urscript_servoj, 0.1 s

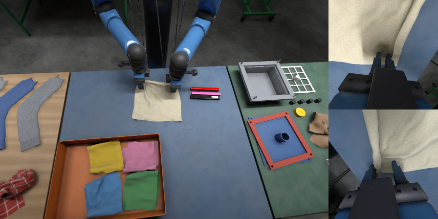R joints -32 -15 112 1 -98 -57, 294 -76 14, -2 0 -100, 100 -1 -2, 49. L joints -25 -12 110 1 -99 -65, 325 96 14, -3 0 -100, -100 1 3, 16. Torso joints 730. Base. Camera 738 10 704, -39 5 -92, 0 100 6
servoj([-0.5647, -0.2664, 1.9620, 0.0135, -1.7154, -0.9951]) # right
rq_move(121) # right
servoj([-0.4440, -0.2176, 1.9204, 0.0117, -1.7262, -1.1308]) # left
rq_move(211) # left
set_torso([0.730])
set_base([0.000, 0.000, 0.0000])

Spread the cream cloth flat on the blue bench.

servoj([-0.5615, -0.2636, 1.9536, 0.0173, -1.7169, -0.9987]) # right
rq_move(122) # right
servoj([-0.4466, -0.2182, 1.9124, 0.0073, -1.7172, -1.1288]) # left
set_base([0.000, 0.000, -0.0001])
